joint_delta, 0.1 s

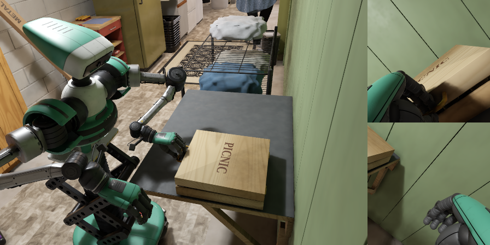R joints 95 109 -77 132 -99 53 -157, 426 -374 200, 14 2 -99, 99 9 14, 35, tips 15 22 124, 21 71 125, 4 72 125, -13 72 122, -27 73 109. L joints 89 29 -117 136 -5 -105 111, 417 26 72, 57 0 -82, -82 2 -57, 3, tips 15 -38 124, 21 -56 125, 4 -55 125, -12 -56 122, -28 -58 110. Torso joints 216. Base. Camera 751 -826 837, -28 79 -55, 96 28 -8

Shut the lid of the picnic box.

R501500501500501501500500t500500500i500500500r500499500l500500500 L496500500498501503500497t500496499i500501500m500499500r500500500l500500500 B500500500
